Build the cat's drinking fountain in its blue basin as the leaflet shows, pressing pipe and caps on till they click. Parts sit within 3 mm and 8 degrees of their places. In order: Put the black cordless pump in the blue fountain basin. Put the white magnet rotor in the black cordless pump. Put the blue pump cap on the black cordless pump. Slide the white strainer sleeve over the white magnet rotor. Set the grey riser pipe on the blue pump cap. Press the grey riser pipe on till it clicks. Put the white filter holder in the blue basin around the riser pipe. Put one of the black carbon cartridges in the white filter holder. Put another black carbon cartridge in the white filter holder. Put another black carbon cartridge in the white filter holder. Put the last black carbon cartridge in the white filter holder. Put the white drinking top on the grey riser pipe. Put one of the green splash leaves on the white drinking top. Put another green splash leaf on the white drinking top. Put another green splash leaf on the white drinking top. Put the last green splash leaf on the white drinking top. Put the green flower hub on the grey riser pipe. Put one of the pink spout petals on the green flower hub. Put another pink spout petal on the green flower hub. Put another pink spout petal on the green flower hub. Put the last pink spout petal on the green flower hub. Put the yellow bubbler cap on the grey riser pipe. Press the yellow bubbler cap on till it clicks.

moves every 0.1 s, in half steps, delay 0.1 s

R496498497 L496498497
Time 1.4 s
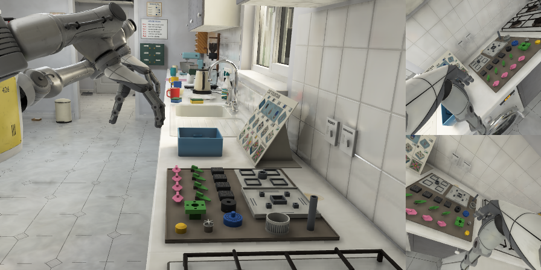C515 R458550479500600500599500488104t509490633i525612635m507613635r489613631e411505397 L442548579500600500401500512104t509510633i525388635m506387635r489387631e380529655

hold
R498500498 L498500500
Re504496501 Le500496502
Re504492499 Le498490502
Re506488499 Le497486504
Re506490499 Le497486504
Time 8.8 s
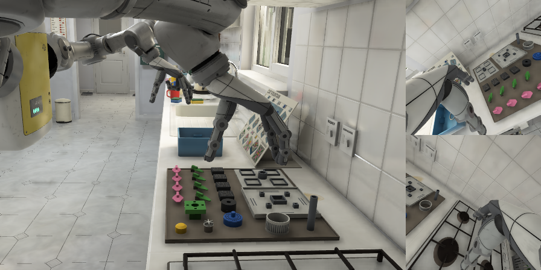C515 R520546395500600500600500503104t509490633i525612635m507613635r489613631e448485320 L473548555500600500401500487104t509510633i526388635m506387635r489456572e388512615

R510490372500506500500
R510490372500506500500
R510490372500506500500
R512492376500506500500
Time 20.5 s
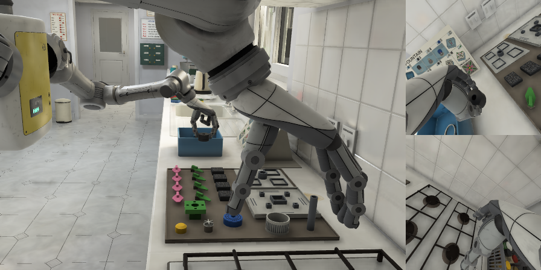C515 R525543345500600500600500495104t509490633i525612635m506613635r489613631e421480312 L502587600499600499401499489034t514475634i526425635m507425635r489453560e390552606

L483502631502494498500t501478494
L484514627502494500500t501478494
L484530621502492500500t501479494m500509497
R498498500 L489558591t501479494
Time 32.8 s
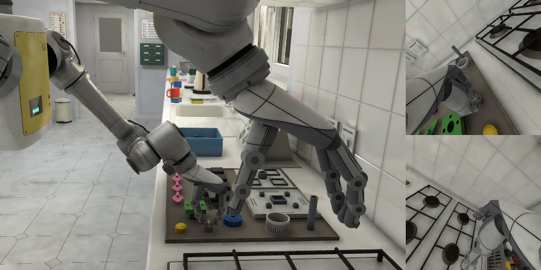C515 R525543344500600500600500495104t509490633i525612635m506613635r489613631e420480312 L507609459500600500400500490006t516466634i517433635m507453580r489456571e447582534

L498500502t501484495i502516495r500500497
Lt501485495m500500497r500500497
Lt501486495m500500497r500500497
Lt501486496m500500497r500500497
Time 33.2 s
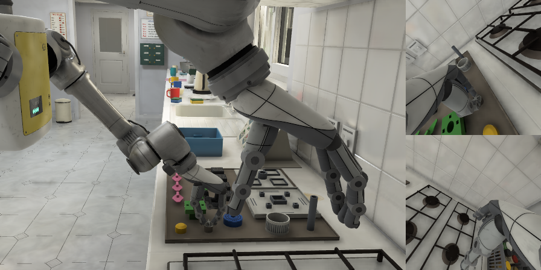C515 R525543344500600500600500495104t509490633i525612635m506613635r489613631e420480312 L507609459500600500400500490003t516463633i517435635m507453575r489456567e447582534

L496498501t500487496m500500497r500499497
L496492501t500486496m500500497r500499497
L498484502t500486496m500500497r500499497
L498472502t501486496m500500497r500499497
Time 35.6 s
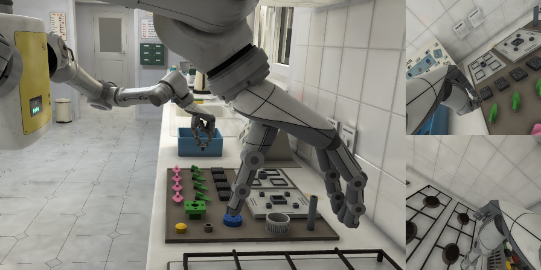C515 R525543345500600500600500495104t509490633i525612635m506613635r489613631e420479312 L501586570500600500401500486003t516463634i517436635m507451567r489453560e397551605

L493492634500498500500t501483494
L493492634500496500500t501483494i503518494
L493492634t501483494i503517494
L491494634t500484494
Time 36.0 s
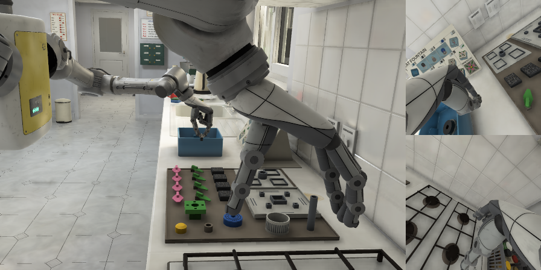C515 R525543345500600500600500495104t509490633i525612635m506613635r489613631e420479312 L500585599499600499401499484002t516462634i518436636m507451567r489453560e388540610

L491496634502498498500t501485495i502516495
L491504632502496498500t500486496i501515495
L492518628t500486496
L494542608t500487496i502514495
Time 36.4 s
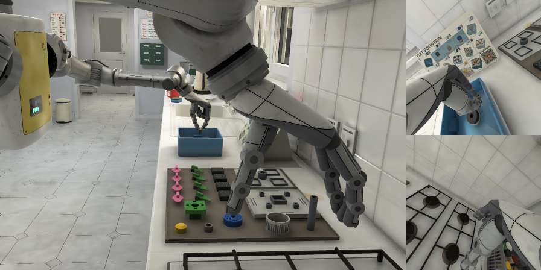C515 R525543345500600500600500495104t509490633i525612635m506613635r489613631e420479312 L498586627500600499401500483003t516463635i517436636m507451567r489453560e386534612

L496562584502498500500t500488496i502512496
L495568546t500490497i502510497
L498554514t500491497i501509497m500500501
L496532497t500491497r500500501
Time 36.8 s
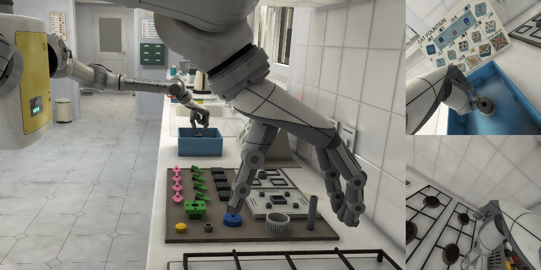C515 R525543345500600500600500495104t509490633i525612635m506613635r489613631e420479312 L498599639500600499402499482004t516464635i517436636m507451568r489453560e390540610

Lt500490497
Lt500487496i502512496
Lt501483495i503516495
Lt501482494
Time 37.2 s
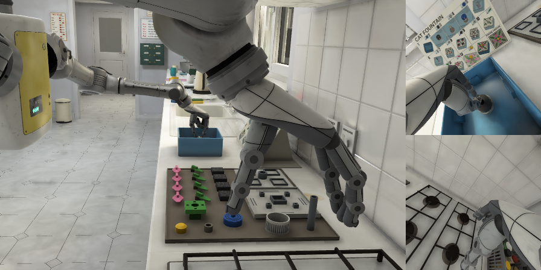C515 R525543345500600500600500495104t509490633i525612635m506613635r489613631e420479312 L498601639500600500402500482003t516463634i517436636m507451568r489453561e390541610

Lt501482494i503516494r500500499
L498498498t501485496i502515495
L499498496t500487496i501513495m500500499
Lt500488496i501511496
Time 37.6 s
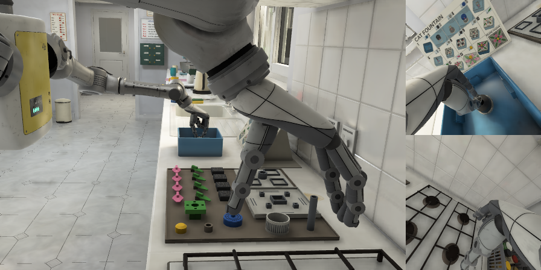C515 R525543345500600500600500495104t509490633i525612635m506613635r489613631e420479312 L498601639500600500402500482003t516463635i518436636m507451568r489453560e390541610

Lt500490497i501509497
Lt500490497
Lt500489497i501511497m500500501
L498496500496500499500t500488497
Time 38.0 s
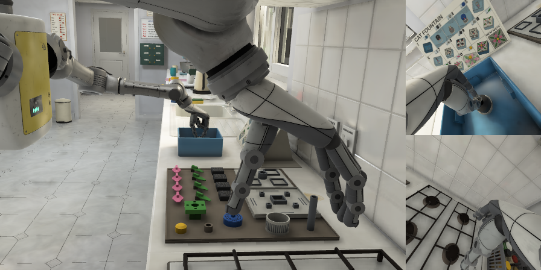C515 R525543345500600500600500495104t509490633i525612635m506613635r489613631e420479312 L498601638500600500402500482004t516463634i517436636m507451568r489453560e390541610

L496492501490500499500t500488497
L496494501490500499500t500491497i502509497
L496502499t499494498i501506498m500500501r500501502
L498508500t500494498m500501503r500501503
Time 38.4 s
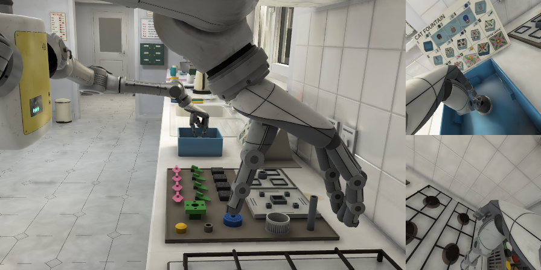C515 R525543345500600500600500495104t509490633i525612635m506613635r489613631e420479312 L498600638500600494402499482004t516464635i517436636m507452568r489454560e390541610

L498508500t500493498m500501504r500501504
L498508500t500493498
L496512499t500493498m500500502
L496516497t500492498
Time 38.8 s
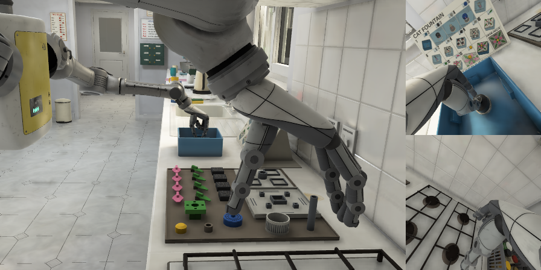C515 R525543345500600500600500495104t509490633i525612635m506613635r489613631e420479312 L498603638500600494402499482004t516464635i517436636m507453572r489455564e390542609

L498516498t500492498i501507498
L498510500t500492498m500500499
Lt500492498
L498498500t500492498r500500499
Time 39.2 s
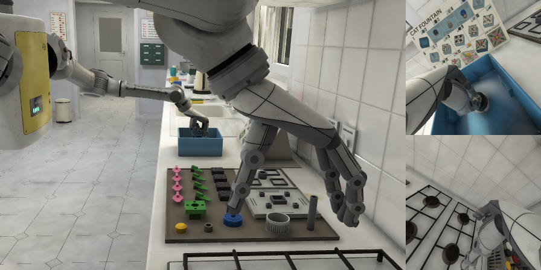C515 R525543345500600500600500495104t509490633i525612635m506613635r489613631e420479312 L498606638500600494402499482004t516464635i517435636m507453572r489455564e391543609

Lt500492498
Lt500492498
Lt500496499i501504499
Lt500500499i500501500r500500501
Lt500501500i500499500
hold
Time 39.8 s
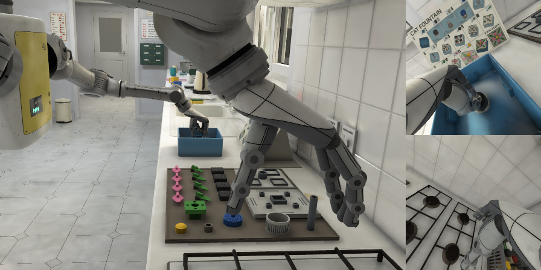C515 R525543345500600500600500495104t509490633i525612635m506613635r489613631e420479312 L498606639500600494402499482005t516465634i517435636m507453572r489455564e391543609

Lt500501500i500499500
Lt500501500i500498500
Lt499505500i499494500
Li499493499m500501503r500501503
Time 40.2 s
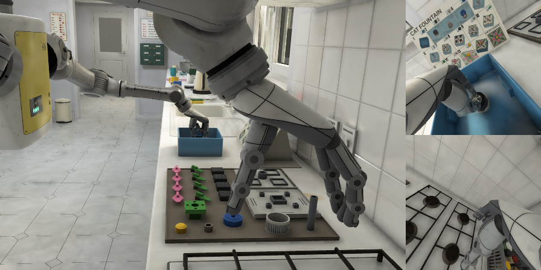C515 R525543345500600500600500495104t509490633i525612635m506613635r489613631e420479312 L498605638500600494402499482009t516468635i517432636m507453572r489455564e391543609

Li499496499m500500506r500501505
Lt500500499i499500500r500501505
Li500501500m499500505
L498496498t500499500i500502500m499500502r500501502
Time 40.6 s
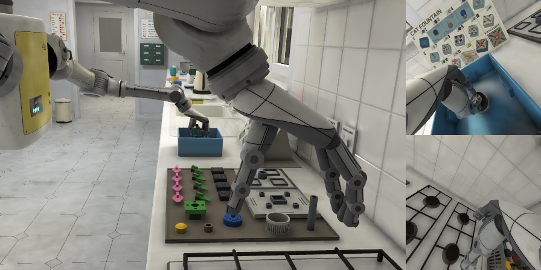C515 R525543345500600500600500495104t509490633i525612635m506613635r489613631e420479312 L498605638500600494402499482013t515470634i516428636m507453578r489456570e391543609

Lm500500502
L498496500r500500501
hold
L498496500
L498486500
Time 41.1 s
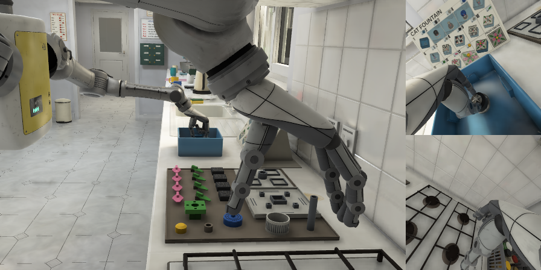C515 R525543345500600500600500495104t509490633i525612635m506613635r489613631e420479312 L498605638500600494402499482012t515469634i516429635m507453580r489456571e391543609

L498472500
L496456497502500500500
L496442497506500501500
L496440497508500501500
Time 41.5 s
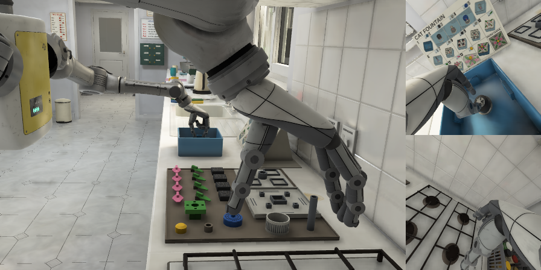C515 R525543345500600500600500495104t509490633i525612635m506613635r489613631e420479312 L498597638500600496402499482012t515469634i516429635m507453580r489456571e389539610

L498452498506500499500
L498470500504500499500
hold
hold
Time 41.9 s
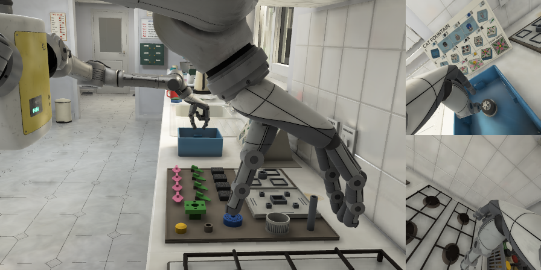C515 R525543345500600500600500495104t509490633i525612635m506613635r489613631e420479312 L498590638500600500402500482012t515469634i516429635m507453580r489456571e388535612

hold
Lt500501500i500498501m500500501
Lt498509502i500488503m499499511
Lt496524502i504474502m498485537
Lt495533500i508467499m497455550
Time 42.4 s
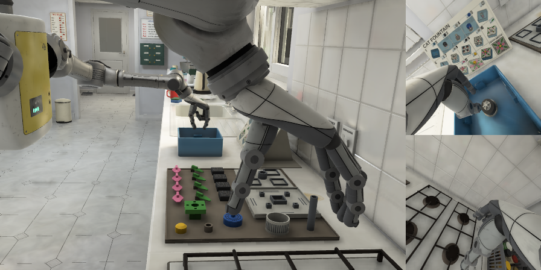C515 R525543345500600500600500495104t509490633i525612635m506613635r489613631e420479312 L498590638500600500402500482022t514475636i516420638m506453588r489456571e388535612

Lt495530497i507474497m499441539
Li505485497m502458515
Lm503476502
hold
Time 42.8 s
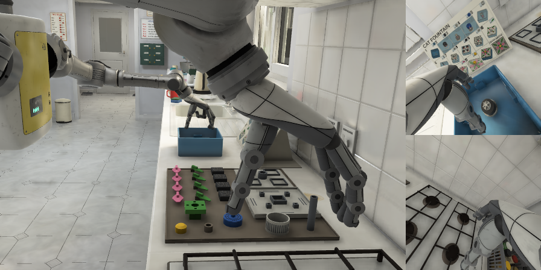C515 R525543345500600500600500495104t509490633i525612635m506613635r489613631e420479312 L498590638500600500402500482100t509509633i525389635m506395636r489456571e388535612

hold
L502498474t501494500i501502500m500506499
L506498444500502500500t501491501i501506501m500511500
L511498413500504500500t502489501i500508500m500511500
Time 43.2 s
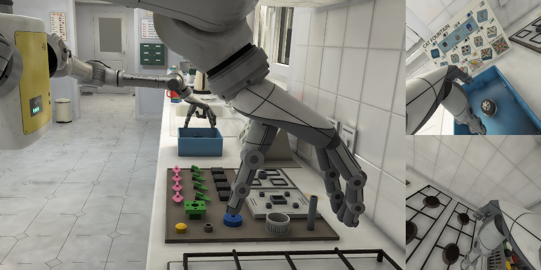C515 R525543345500600500600500495104t509490633i525612635m506613635r489613631e420479312 L498590635500600500402500482097t509506633i525392636m507392635r489456571e387536611

L514498391500506500500t501494500i500505498m500505500
L516500375500506500500t501496500i500503498m500505500
L517500369498506500500t501496500m500505500
L517500367498506500500t501496500i500504500m500504500
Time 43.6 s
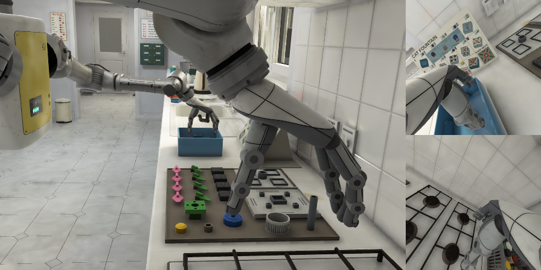C515 R525543345500600500600500495104t509490633i525612635m506613635r489613631e420479312 L502590611500600500401500486080t511497634i525400635m507402635r489456571e389541610

L517498369500506500500t500497500i500502500m500501500
L517498369500508502500t500491500i500505500m500503499r500500498
L517500369498508502500t500499500i500502500m499500500r501500500
L517500367498506500500m500499500r500500501
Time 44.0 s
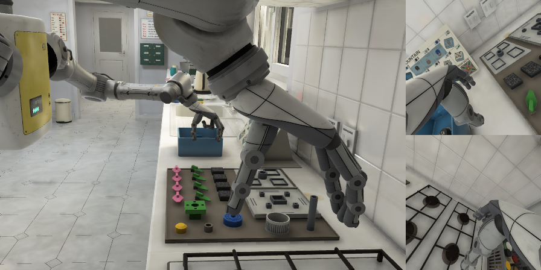C515 R525543345500600500600500495104t509490633i525612635m506613635r489613631e420479312 L506590583500600501400500490069t512490634i525404635m507406635r489456570e398551605

L517500369498506500500r500500501
L517500369498508500500t500502500
L517500371500508500500
L517500369500506500500
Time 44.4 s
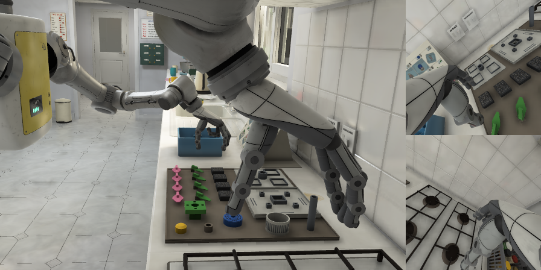C515 R525543345500600500600500495104t509490633i525612635m506613635r489613631e420479312 L510591555500600500400500495073t511493634i525405635m507404635r489456571e411561596

L517498369500506500500e583534441
L517498369500506500500
L517500369498506500500
L517500371498506500500
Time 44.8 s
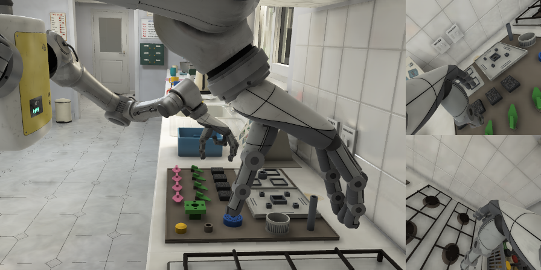C515 R525543344500600500600500495104t509490633i525612635m506613635r489613631e420480312 L515591527500600500400500499073t511493634i525405635m507404635r489456571e429568582

L516500373500508500500
L514498373500508500500
L515500371500506500500e570508409
L517500371498506500500e564502406
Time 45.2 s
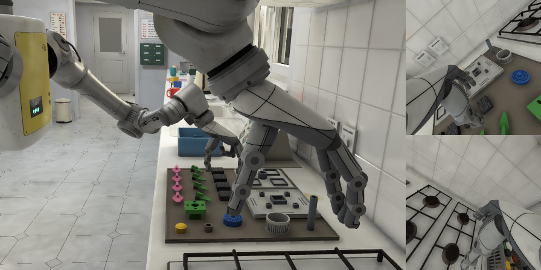C515 R525543344500600500600500495104t509490633i525612635m506613635r489613631e420480312 L519591499500600500400500504073t511494634i525405635m507404635r489456571e444572563

L516506375498506500500e556504405
L512530393498506498500e534512416
L510554417500504498500e513518435
L505560454
